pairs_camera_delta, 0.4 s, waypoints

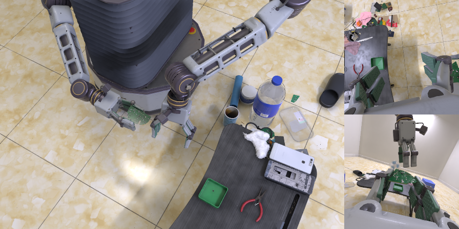R -129 12 1162, 86 44 -28, -52 74 -43, 51. L 0 73 1083, -11 76 64, -94 -29 19, 99. Camera 1500, -2 -50 -86

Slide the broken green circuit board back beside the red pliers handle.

R: grip=-10 | L: position x=-71 y=-53 z=+3 rotation rx=+0.9 ry=+0.6 rz=+1.4
